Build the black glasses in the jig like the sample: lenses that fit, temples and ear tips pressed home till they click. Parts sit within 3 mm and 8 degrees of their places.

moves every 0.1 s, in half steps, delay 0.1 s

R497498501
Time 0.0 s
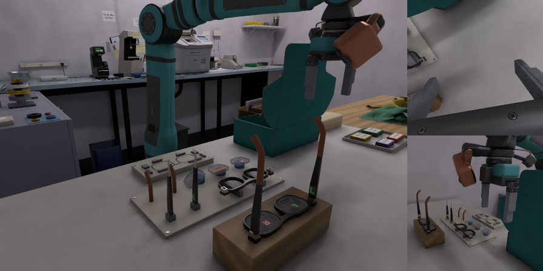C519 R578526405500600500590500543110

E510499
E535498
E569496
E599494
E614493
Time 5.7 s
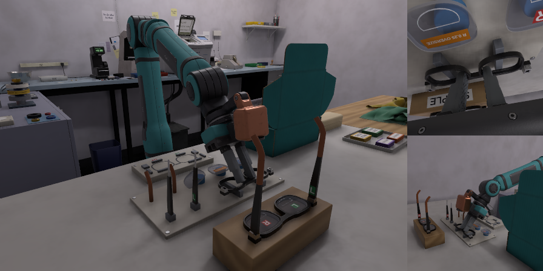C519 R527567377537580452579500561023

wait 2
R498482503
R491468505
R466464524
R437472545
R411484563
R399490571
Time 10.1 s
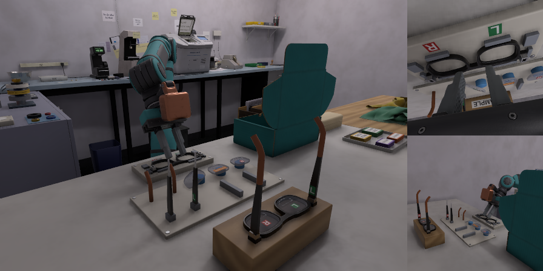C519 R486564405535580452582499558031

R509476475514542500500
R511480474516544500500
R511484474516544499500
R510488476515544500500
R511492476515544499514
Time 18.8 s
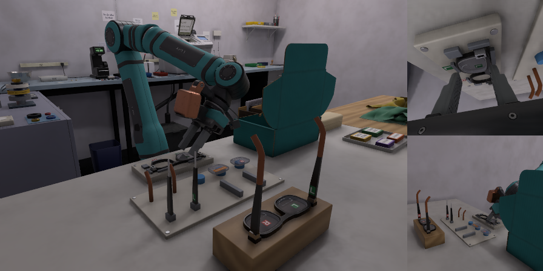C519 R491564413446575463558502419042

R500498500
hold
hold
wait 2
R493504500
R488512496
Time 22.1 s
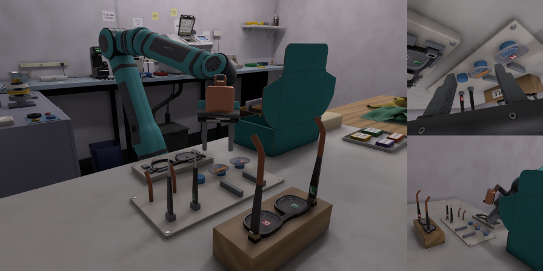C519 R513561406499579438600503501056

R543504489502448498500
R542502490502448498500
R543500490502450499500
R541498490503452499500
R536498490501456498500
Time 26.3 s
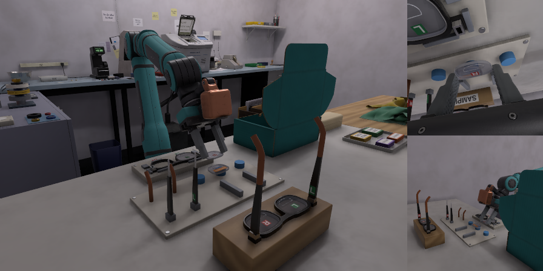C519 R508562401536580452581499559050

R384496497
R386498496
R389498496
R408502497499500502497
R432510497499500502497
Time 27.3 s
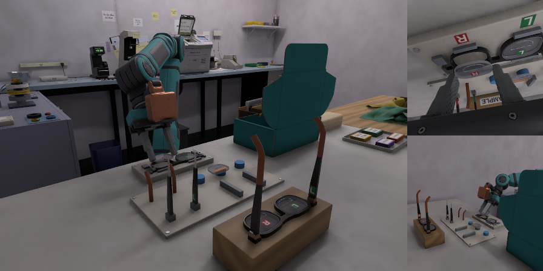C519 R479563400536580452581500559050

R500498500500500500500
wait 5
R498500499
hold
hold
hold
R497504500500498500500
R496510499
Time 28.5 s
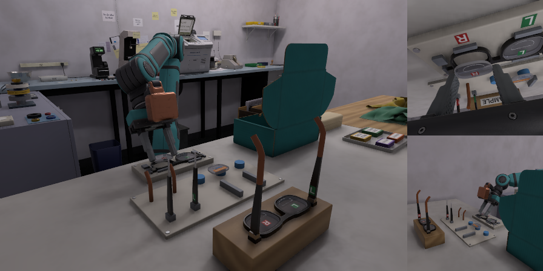C519 R479564400535580452581500559050

R497514498
R498514499
R498510499
R499506502499500502510
R500502500499500502503
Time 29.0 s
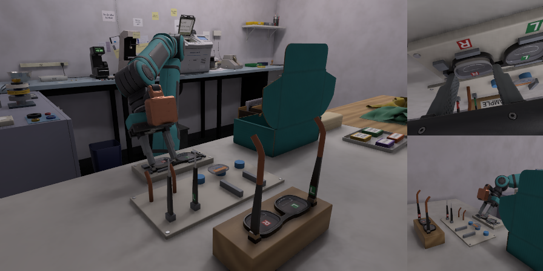C519 R479566400536580452580500560050

hold
hold
R498500499
R497494500
R497488500
R500486500
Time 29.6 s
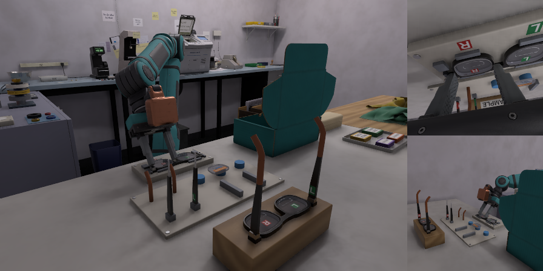C519 R478566400535580452580501560053

hold
hold
hold
R499498502500500500467
hold
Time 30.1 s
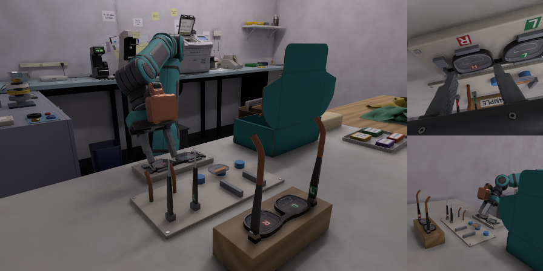C519 R479565400535580452580501560053

hold
hold
R498500499
hold
hold
hold
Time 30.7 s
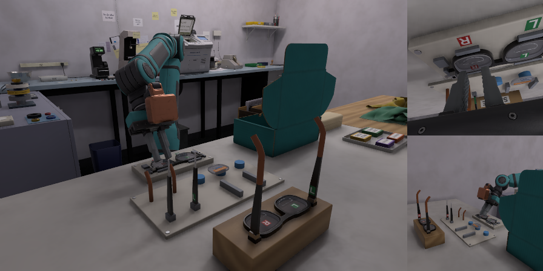C519 R478565400535580452580501560020

R499506502
R499516502
R500522500
R501526498
R502530497
R504536495
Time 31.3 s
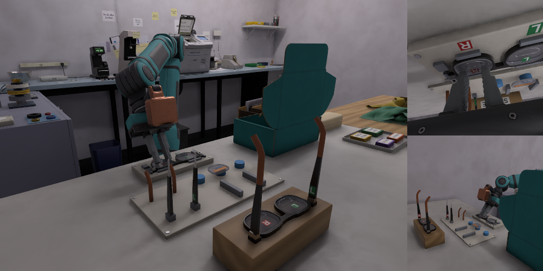C519 R478566400535580451580501560020

R504536495
R504536495
hold
hold
R502516497
R504496495
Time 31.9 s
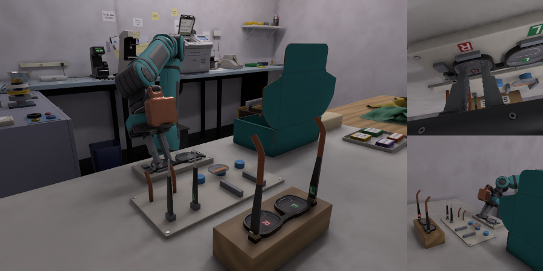C519 R478566400536579450580501560020

R511466478
R522436454502498501500
R533422425
R545426404500498497504
R553440387
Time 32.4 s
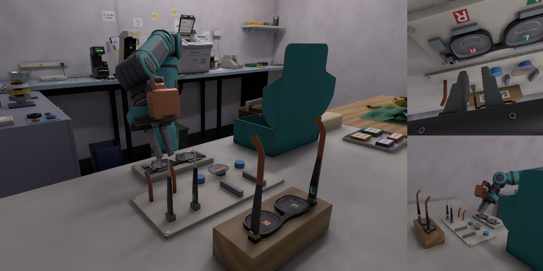C519 R481559394536580452580501560020

R557452378498498496500
R560468375
R559486376
R556510391498498499500
R550530412
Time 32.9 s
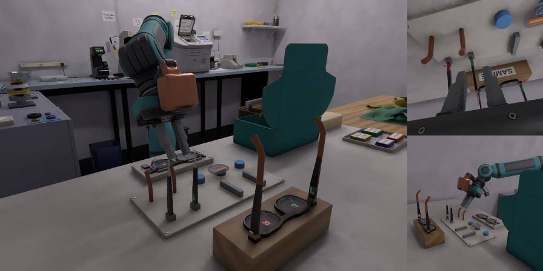C519 R494550367537579452579500561024

R537538440
R527536462
R514524483
R506512492498500499500
hold
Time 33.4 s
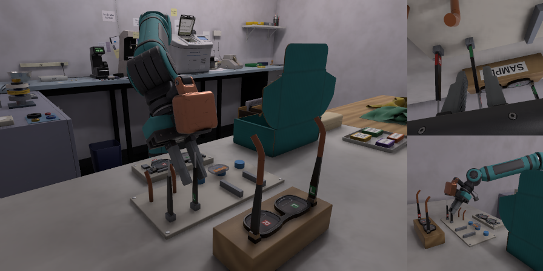C519 R500557356538579452579500562024

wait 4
R500496503
hold
hold
R500496503500500500476
hold
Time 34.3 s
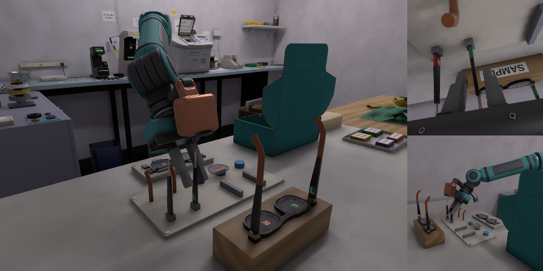C519 R501557356538579452579500562024

hold
hold
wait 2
R499482502
R499466507
R499450530
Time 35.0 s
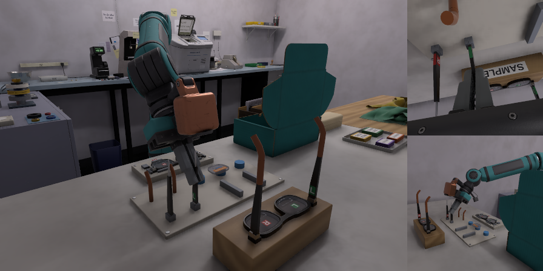C519 R501556356538579452579500562004

R500448561
R501458592
R501474615
R501488628
R501492632500498500500
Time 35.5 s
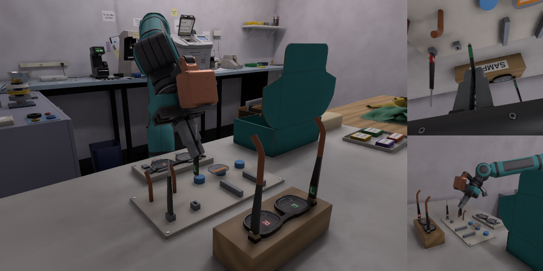C519 R501548371538579451579500562004

R502494634
R502494634
R502494634
R501494631
R500502620
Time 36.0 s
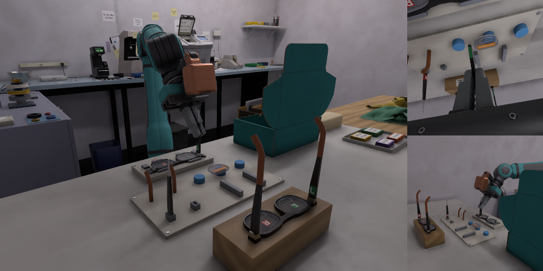C519 R502547398538579451578500562004

R501510602
R501522567
R500526536
R501522511
R500512503
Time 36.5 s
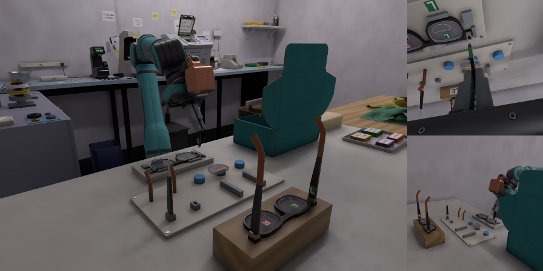C519 R502550414538579452578500562004

hold
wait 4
R501500498
R501502496
hold
hold
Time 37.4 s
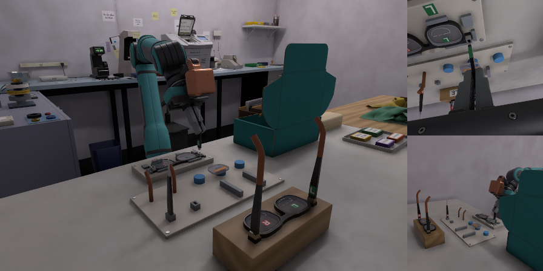C519 R502552414538579452578500562004

R500498500
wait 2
R500502500
R501506498
R501508498
R501512498
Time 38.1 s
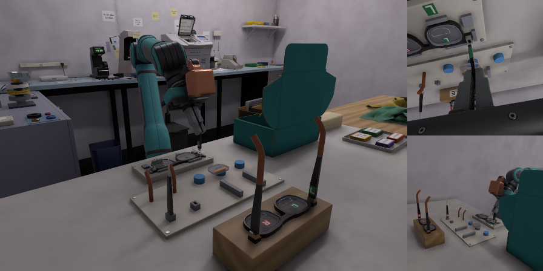C519 R502552414538579452578500562004

R500512500
R500510500
hold
hold
hold
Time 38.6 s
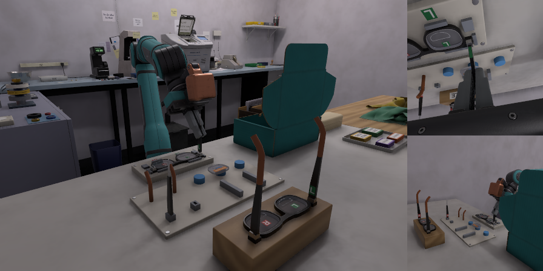C519 R502554414538579452578500562004

R501510498
R502520497
R504528495
R505534494
R505534494
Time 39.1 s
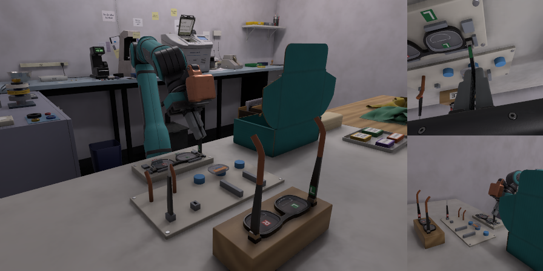C519 R502555414539578451578500562004

hold
R504526495
R502516497
R501508498
R500502500
R500500500
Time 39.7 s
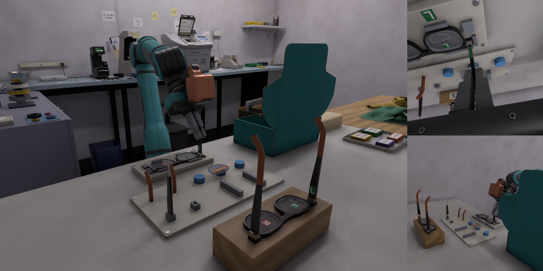C519 R502555414539578451578500562004

R500500500502498501520
hold
hold
hold
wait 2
R494486508
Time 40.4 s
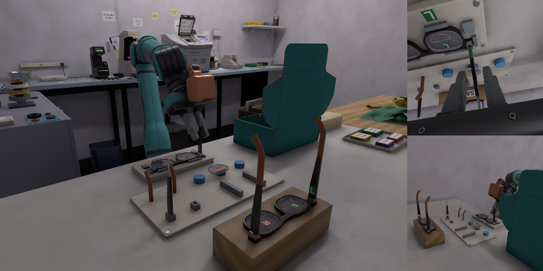C519 R502555414539579452578500563024

R485470519
R467452535
R450442542
R438446529
R434456506
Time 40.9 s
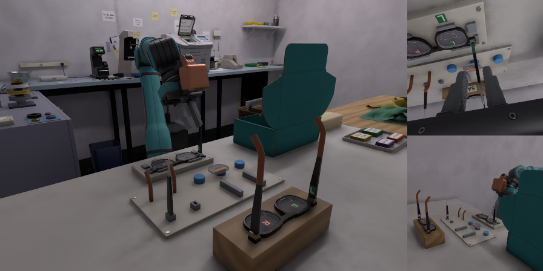C519 R496548419539579452578500563024

R445474460500502500500
R461488417
R475502385
R481506370500500500500
R482506365498500499500
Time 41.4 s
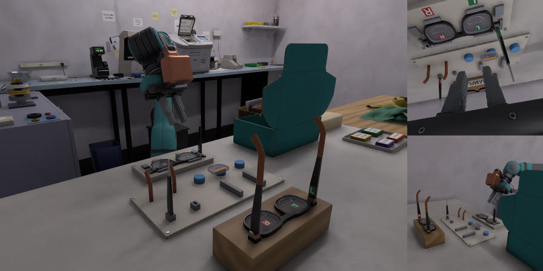C519 R487544408539579452578500563024

R485506365
R487506366
R490508366
R494512367
R500518366498502499500
